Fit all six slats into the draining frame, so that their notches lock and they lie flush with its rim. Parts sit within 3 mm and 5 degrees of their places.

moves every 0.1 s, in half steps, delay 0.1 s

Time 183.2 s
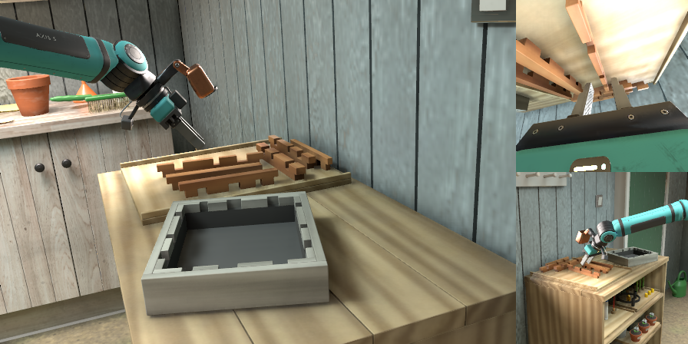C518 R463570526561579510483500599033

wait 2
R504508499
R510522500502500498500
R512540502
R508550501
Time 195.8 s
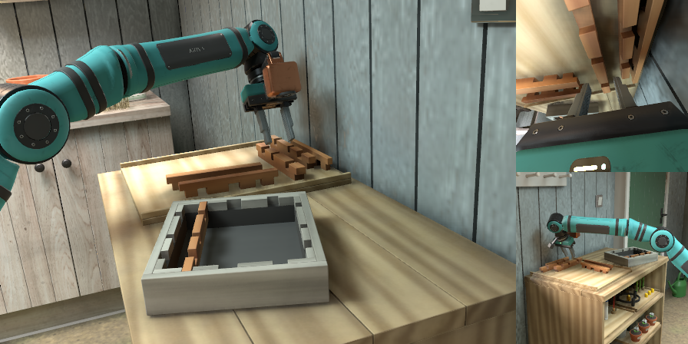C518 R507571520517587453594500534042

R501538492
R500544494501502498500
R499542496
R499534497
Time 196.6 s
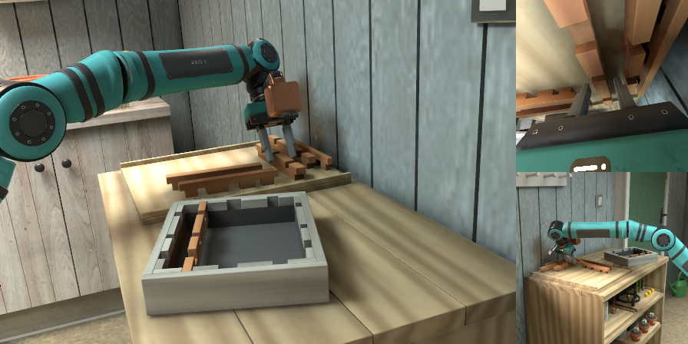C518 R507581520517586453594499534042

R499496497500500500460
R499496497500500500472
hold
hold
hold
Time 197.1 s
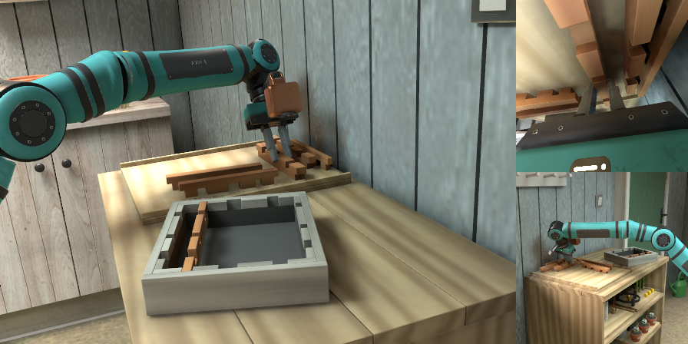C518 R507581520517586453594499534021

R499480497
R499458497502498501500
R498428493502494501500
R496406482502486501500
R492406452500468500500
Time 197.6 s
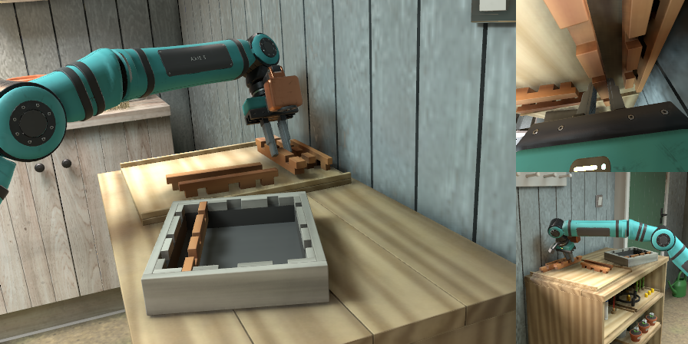C518 R507574519518587454594500535021

R488420425500450500500
R484438401500434500500
R484454394503426499500
R482468395503420499500
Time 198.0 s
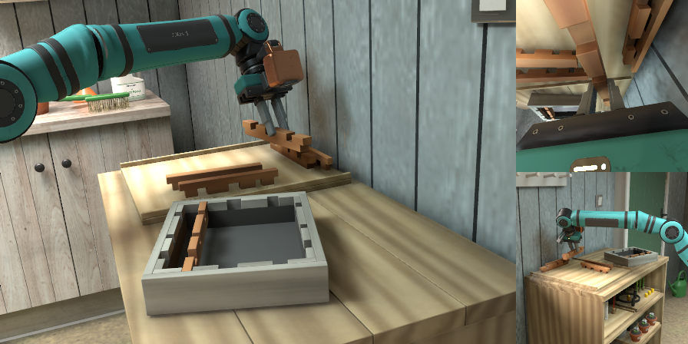C518 R506562508529587460581500559021

R484476399503418500500
R482482405503418500500
R482484408503418500500
R480488414501418502500
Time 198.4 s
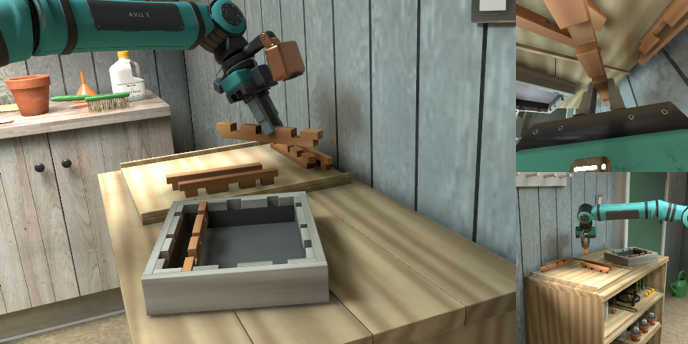C518 R503559491544587480542500591021

R480488414500418500500
R481490418500418500500
R479492419502418502500
R479492418502418502500
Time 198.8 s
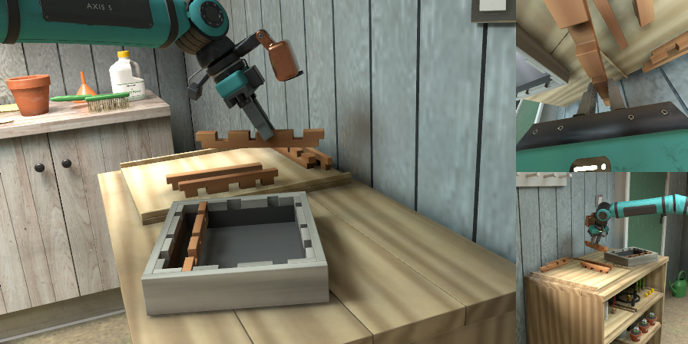C518 R500557478548588501497500600021

R478494417502418502500
R477494418500418500500
R476496417500418500500
R475498415500418500500
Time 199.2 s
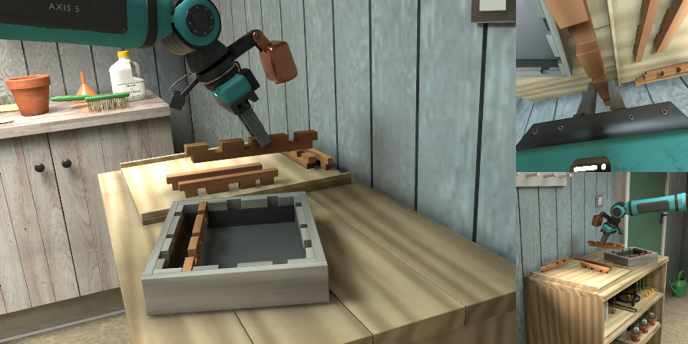C518 R497557467543588520459500591021

R473500414499418502500
R471502410499416502500
R470502406499416502500
R469506401499418501500
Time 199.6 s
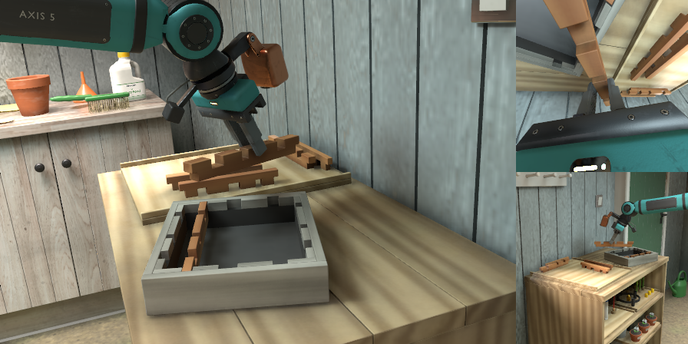C518 R493558453529589536423500563021

R468508395500418500500
R467514392498424501500
R467520392498430501500
R472528406498442501500
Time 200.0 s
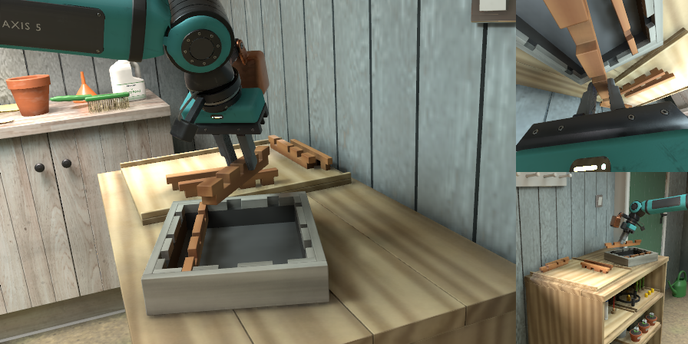C518 R488559436512589545403500524021

R477538425498454500500
R484540452498470502500
R491538474
R494528490
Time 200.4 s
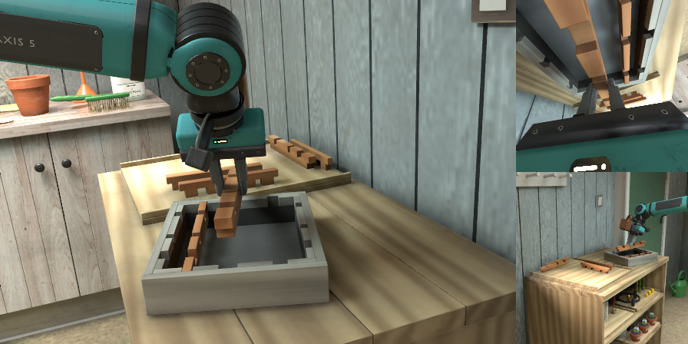C518 R485566424500589546400500499021

R496514496498498500500
R498504498
hold
hold
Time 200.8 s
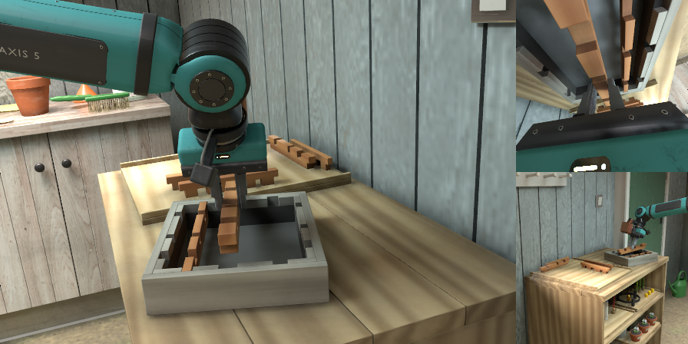C518 R485568424499589545400500498021

hold
hold
R498498502
hold
hold
R498498502
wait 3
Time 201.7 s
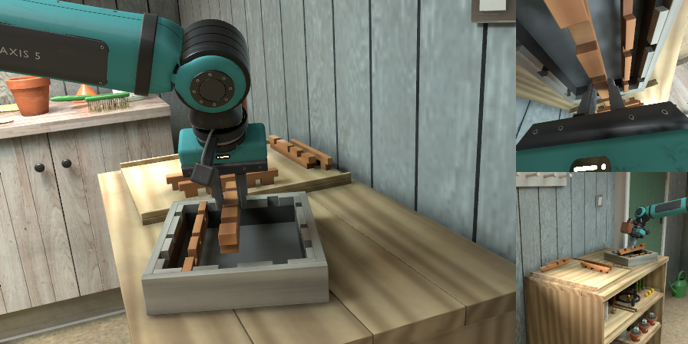C518 R485568424499589545400500498021

R496498500
R494502500
R494506498
R494510498500502500500
R496512500
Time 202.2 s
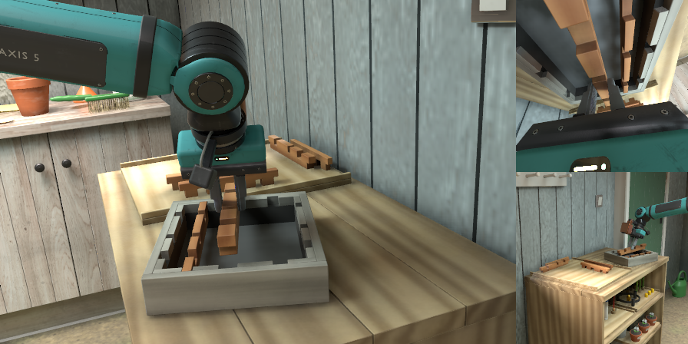C518 R484570424499589545400500499021

R496512500
R498512500
R498514500
R498512500
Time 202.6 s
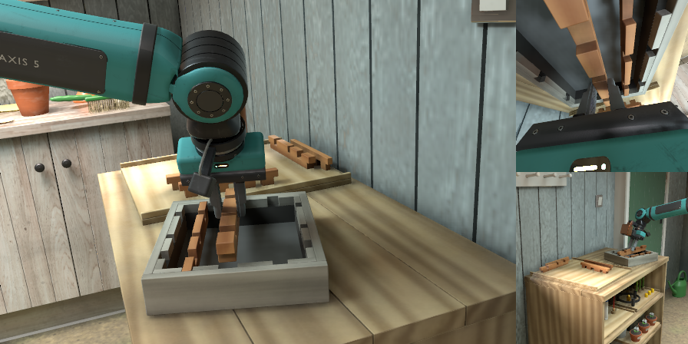C518 R484572424500589545400500499021

R498510502
R498506504502500500500
R498504506
R498504506504500500500
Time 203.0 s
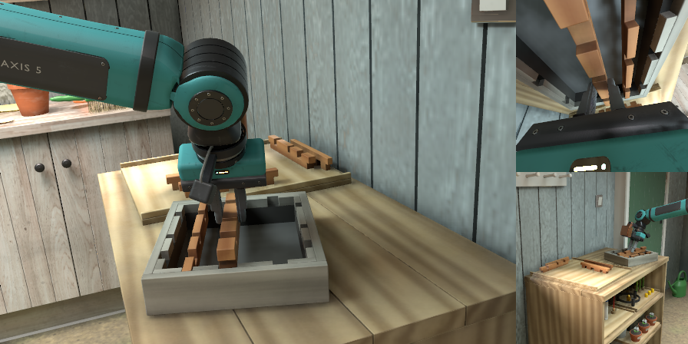C518 R484574425499589546400500499021

R498504506504500500500
R498506504506500500500
R498508502
R498512500504500500500
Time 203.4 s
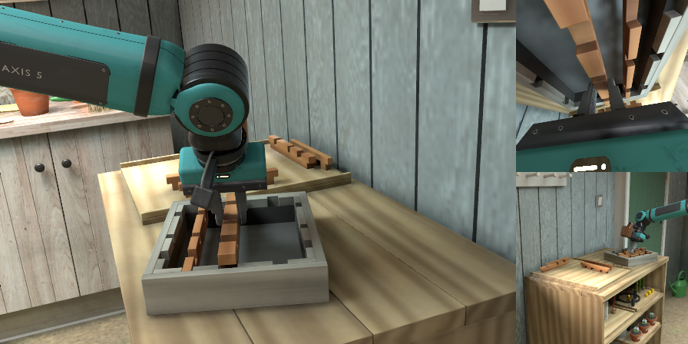C518 R484575425499587548400500499021

R498512500
R498512500504500500500
R498512500
R498512500
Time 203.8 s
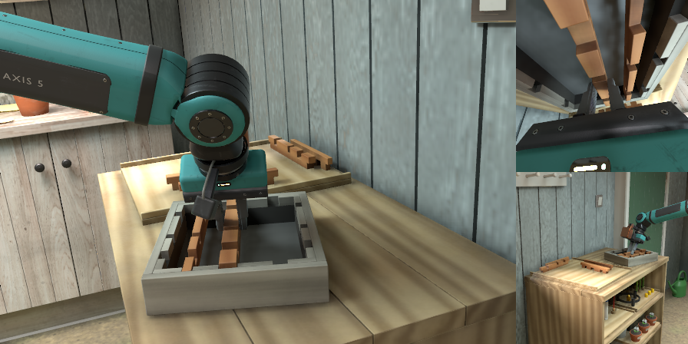C518 R484577425499587550400499499021

hold
hold
hold
R498498500
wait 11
R498498500500500500512
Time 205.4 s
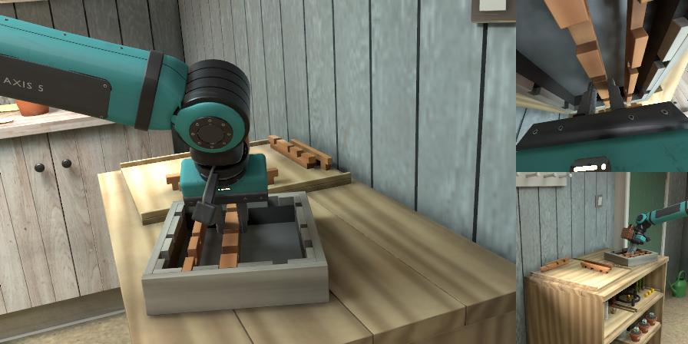C518 R484578425499586550400499499021

hold
hold
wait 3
R498482500
R498464504
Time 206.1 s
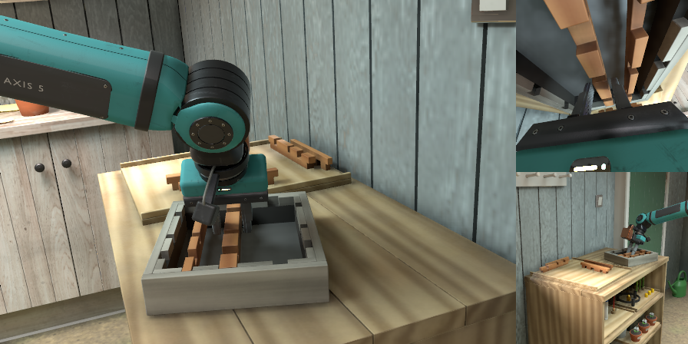C518 R484578425499586550400499499033

R500444526500498498500
R506436554500496498500
R511442590500494496500
R518452616500494496503
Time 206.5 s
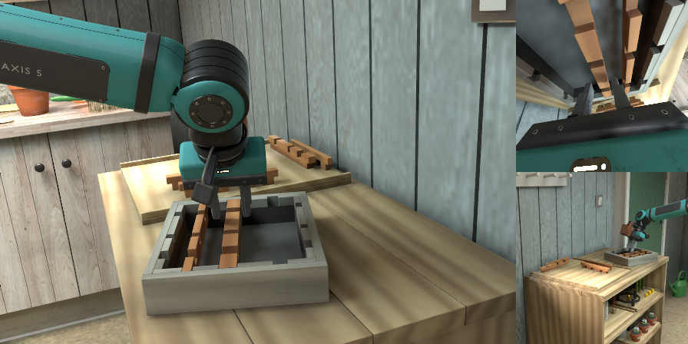C518 R485570429499586550400500498033

R519464632500492496500
R520472639500492494500
R520478643500490494500
R520482643502490494500
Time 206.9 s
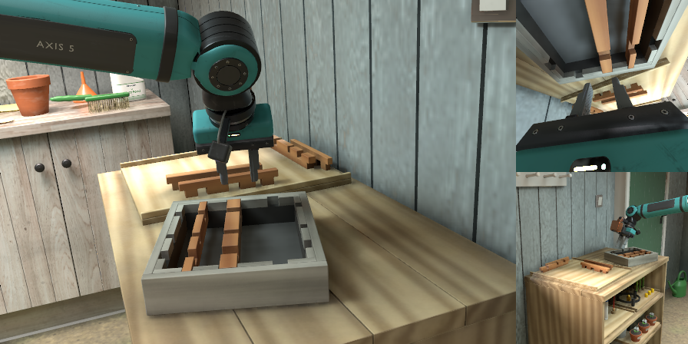C518 R488564450499587550400502494036

R521484644502488494500
R520488642502488494500
R520490643503488492500
R522492643503488492500
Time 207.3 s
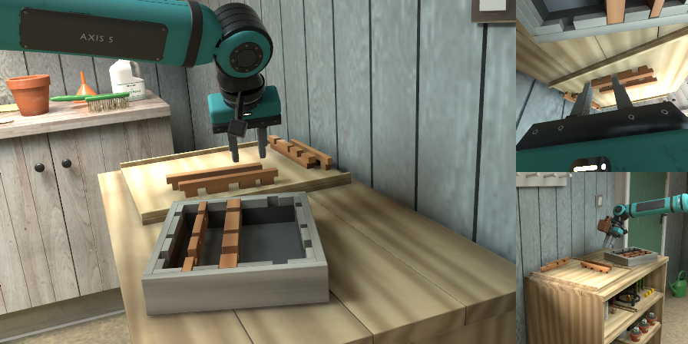C518 R492562476499587550401506487036

R521494644503488492500
R521496643503488494500
R521496643503488494500
R521498642503488494500
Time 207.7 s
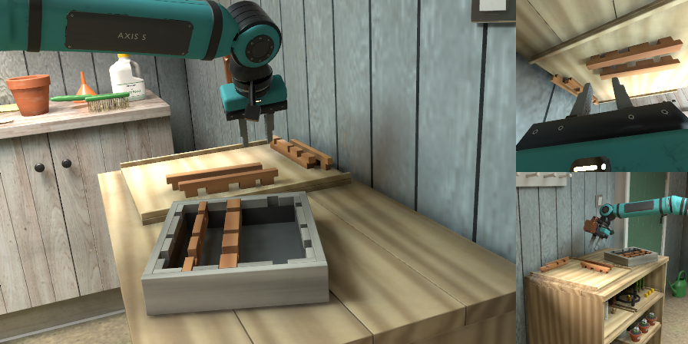C518 R496562496498586550402509481036

R522500643504488493500
R522502642502488492500
R522504643502488492500
R522504642503490495500
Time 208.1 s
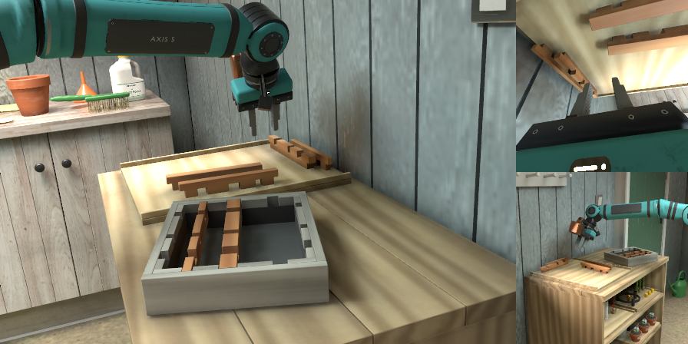C518 R500562522498586550404513474036

R521508641504490495500
R522510640504492495500
R520516634504492495500
R519520624503492497500
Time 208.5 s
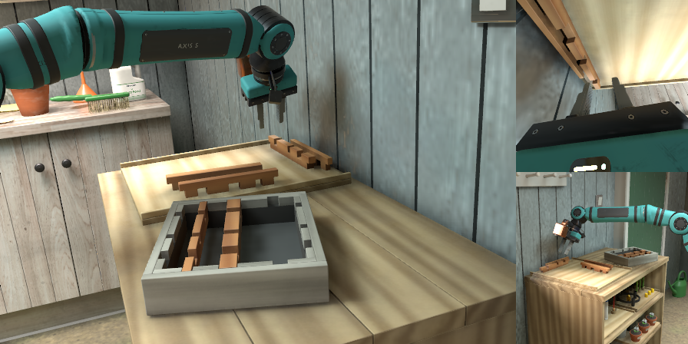C518 R503564545498586551406516469036

R515526602503494497500
R511530578
R507532547
R502528524
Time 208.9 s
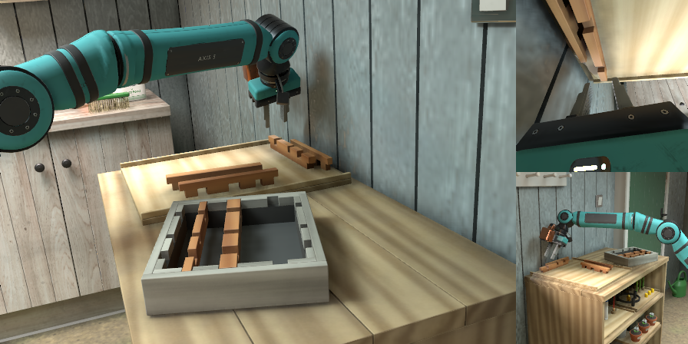C518 R506569559497586552407517467036

R502518507
hold
R499502497
hold
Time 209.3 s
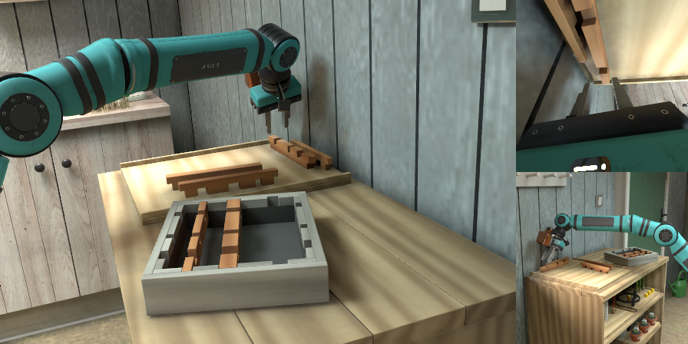C518 R506572561498585552407518467036

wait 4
R499496496
hold
hold
R500508494500498500500
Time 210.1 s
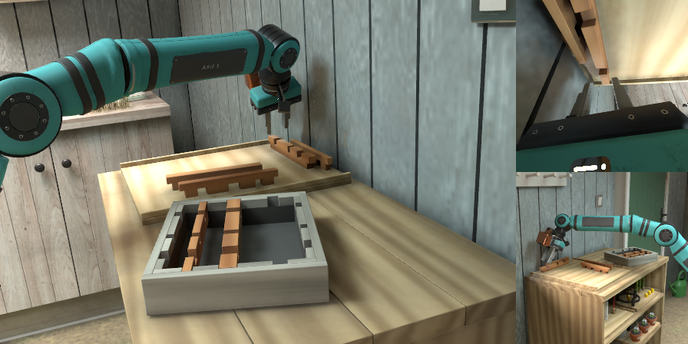C518 R506572561498585552407518467036

R503522492
R503536492
R502544494
R500540496
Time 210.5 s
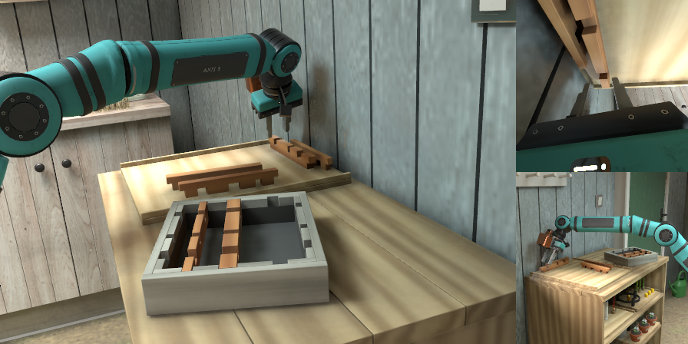C518 R507576560497585552408517466036

R499534497
R499520497
hold
hold
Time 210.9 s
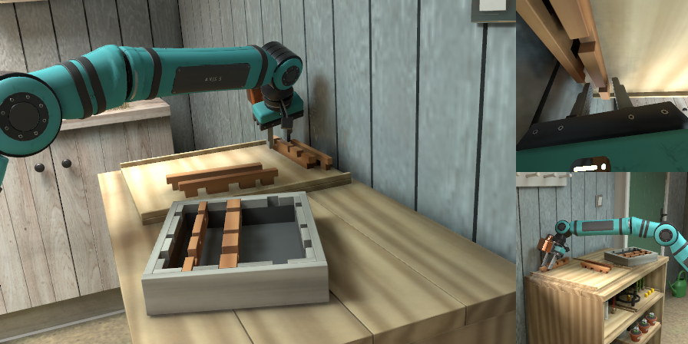C518 R507582560497585552408518466036

R499496497500500500464
R499496497
hold
hold
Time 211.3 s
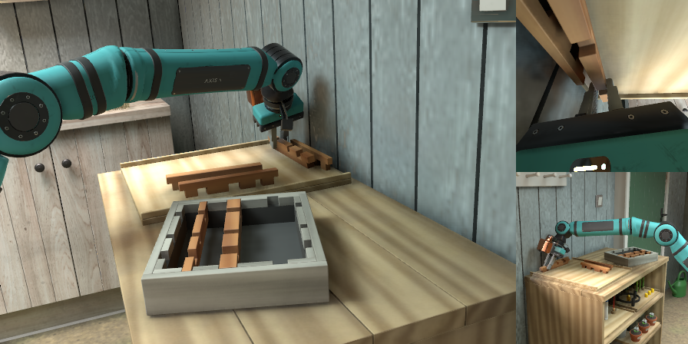C518 R507582560497585552408518466017

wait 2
R499478497
R498456495
R498426489
R496406475500502500500
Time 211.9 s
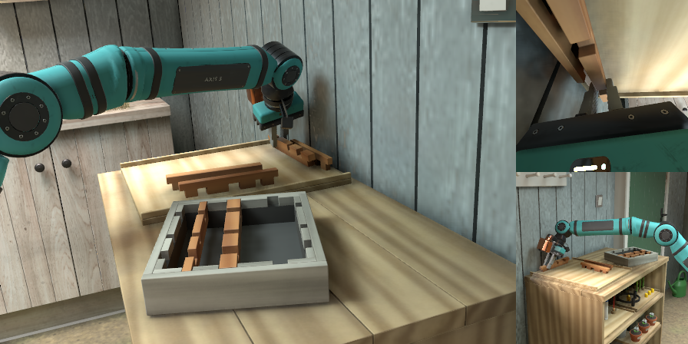C518 R507579560497585552408517466016

R497408439499504502500
R495420402499506504500
R493440372499508504500
R492456358496510505500
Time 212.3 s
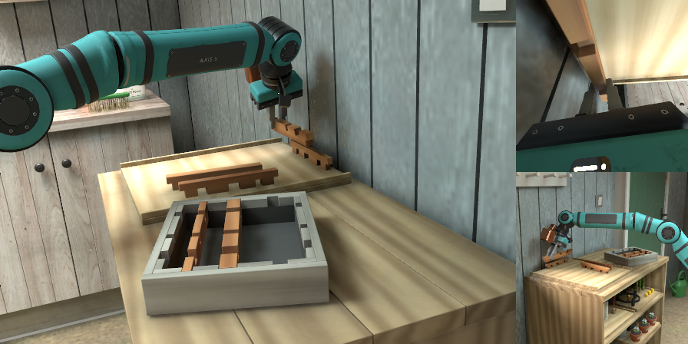C518 R506566550497586552407516468016

R490470353494510504500
R491478350494512504500
R489482350494512505500
R490484347496514507500
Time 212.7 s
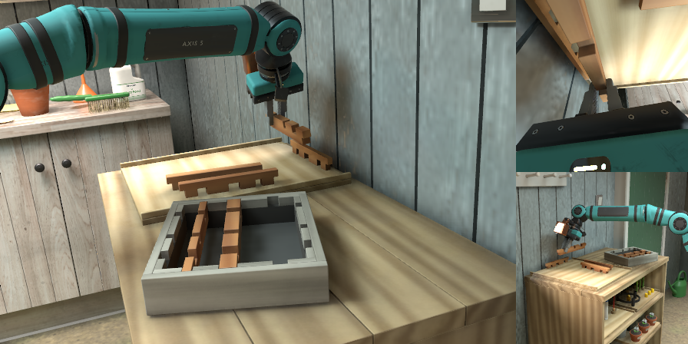C518 R505561527498586550405513473016

R491486348496514507500
R490490349494514507500
R491492350494514507500
R491494349494514507500
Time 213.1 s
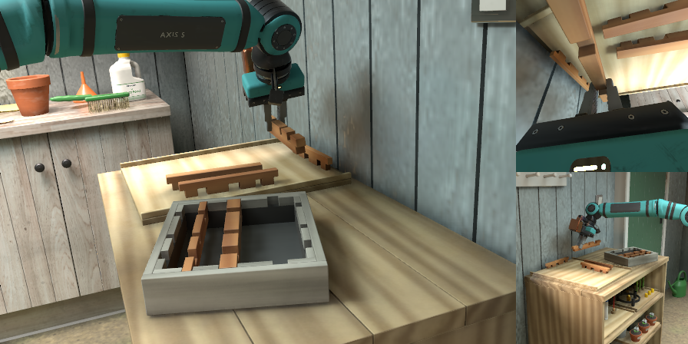C518 R504559503499587549402509481016

R490496349495514507500
R491500348495514507500
R490502349495514507500
R489504349497512506500
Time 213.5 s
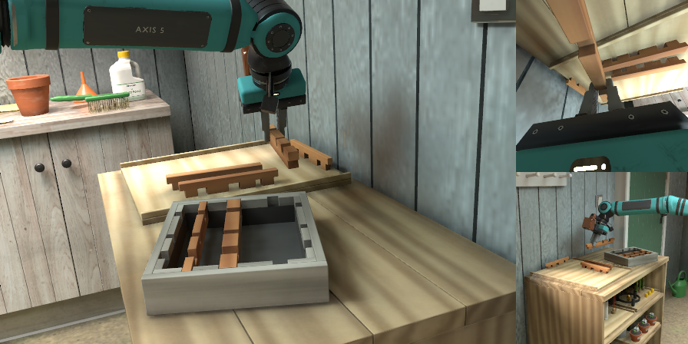C518 R502559479499588547401505488016

R490508352497512506500
R489510352497510506500
R491516359496510506500
R492522369496508504500
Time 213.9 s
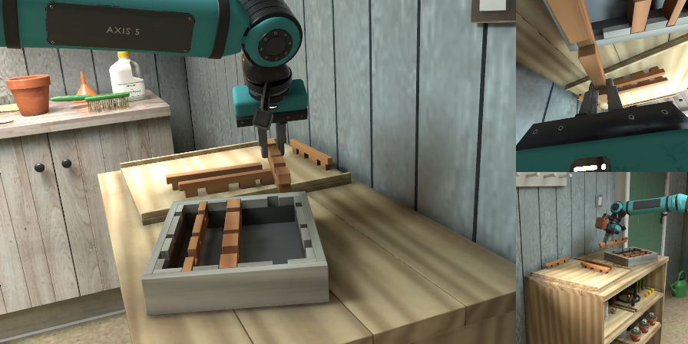C518 R501561456499589546400502495016

R491532393496506504500
R493538420498504502500
R495540454
R496536478
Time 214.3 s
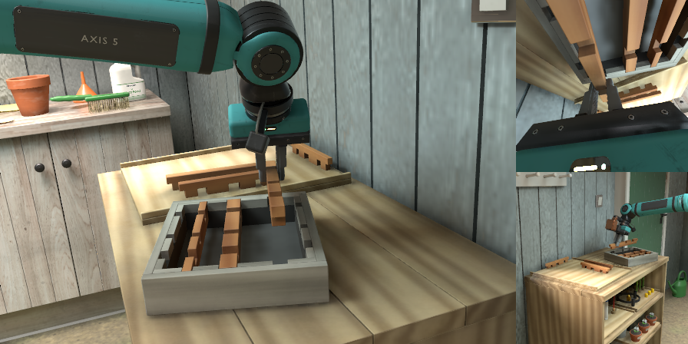C518 R500566439499589545400500498016

R498522492
hold
hold
hold
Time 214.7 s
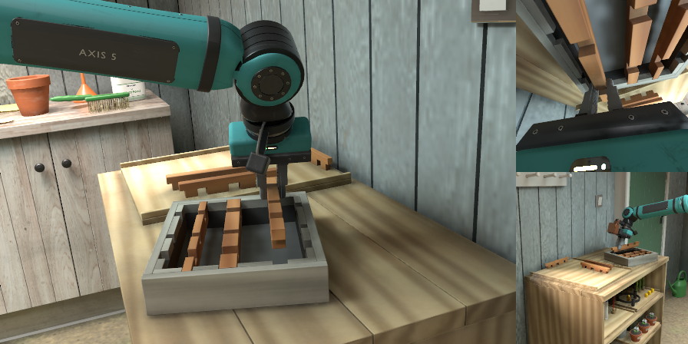C518 R500570437499589545400500498016

hold
hold
hold
R498498502
R498498504
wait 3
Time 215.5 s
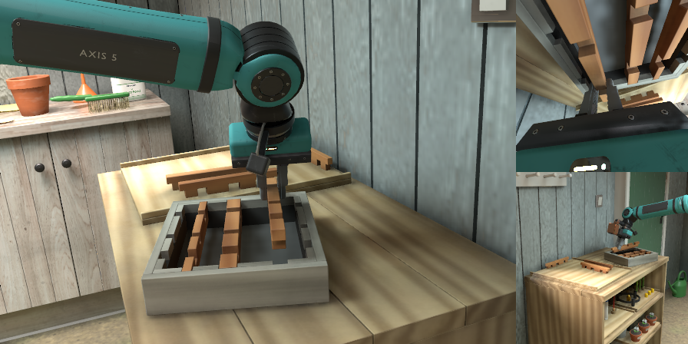C518 R500570438499589545400500498016

hold
R496500500500502500500
R496504500
R496508502
R498510502
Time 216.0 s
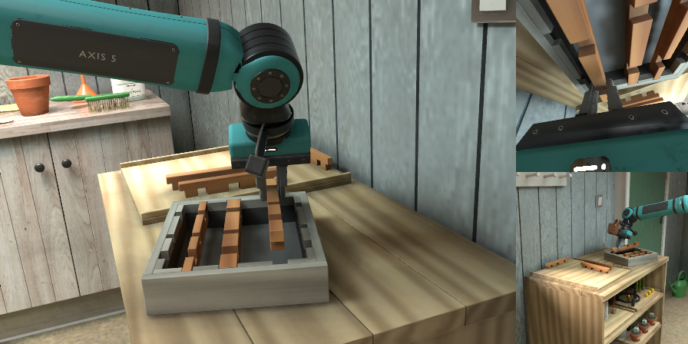C518 R500572438499589545400500499016

R498512502
R498512500
R498512500
R498514498
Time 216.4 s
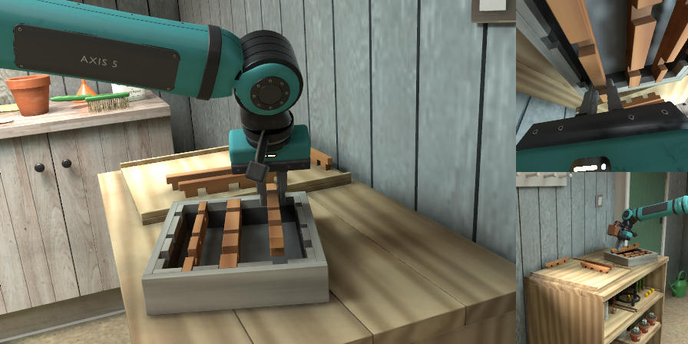C518 R500574438499589545400500499016

R498514500
R498510502
R498506504502500500500
R498506506504500500500
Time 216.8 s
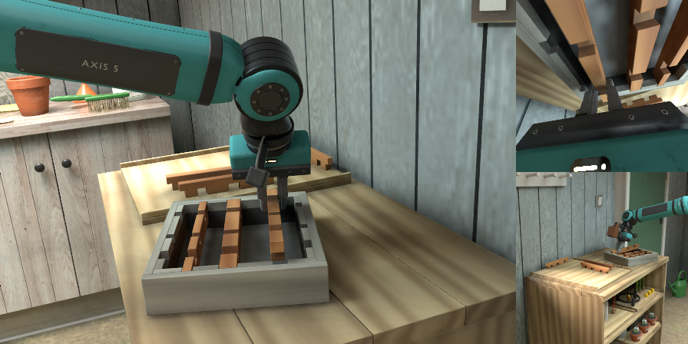C518 R500576438500590544400500499016

R498504508506500500500
R498504508506500500500
R498504504506500500500
R498506502504500500500
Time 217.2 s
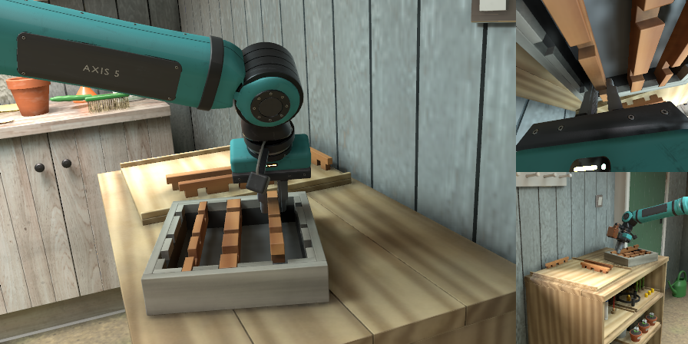C518 R500576439499588547400499500016

R498508500504500500500
R498510500
R498510500504500498500
R498510500
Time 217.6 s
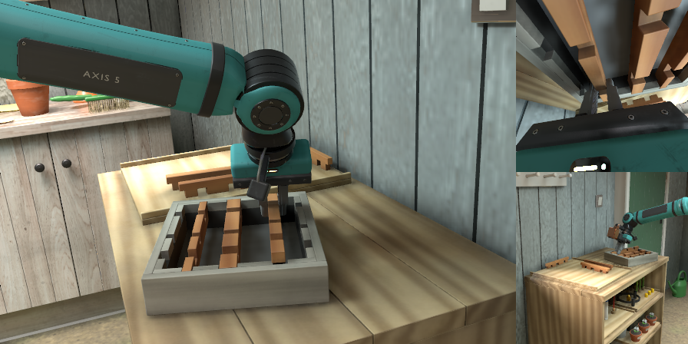C518 R500578438499588548400499500016

R498510500
R498510500
hold
hold
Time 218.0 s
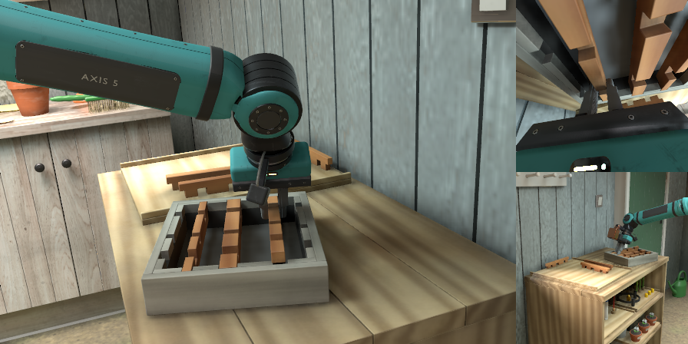C518 R500579438500587550400500500016

hold
hold
R498506500502498502500
hold
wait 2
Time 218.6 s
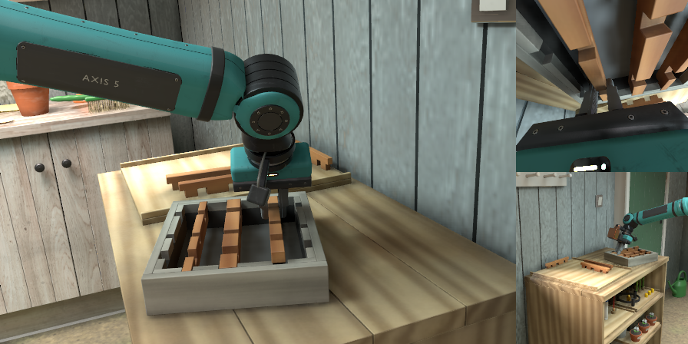C518 R500579438499587550400500499016

R498506500502498500500
hold
R498506500504496500500
hold
R498506500506498500500
hold
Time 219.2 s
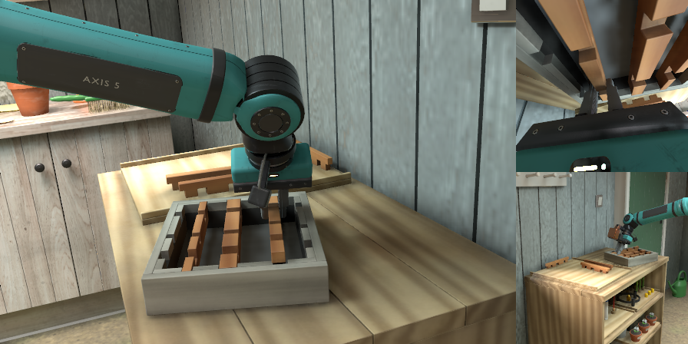C518 R500579438499586552400500499017

R498508500506498500500
hold
R498508500504500500500
hold
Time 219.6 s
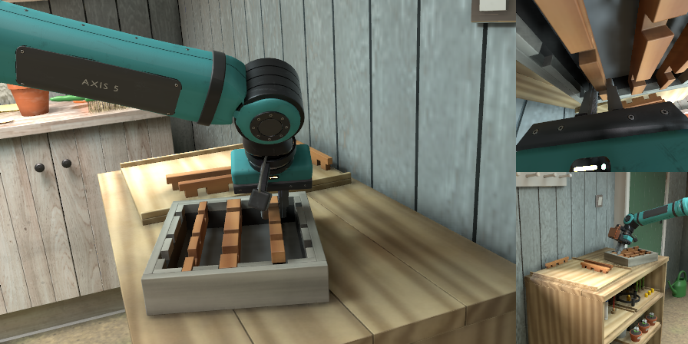C518 R500579438499584554400500499017

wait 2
R498502500
R500494498
R500490498502500500500
R500486498
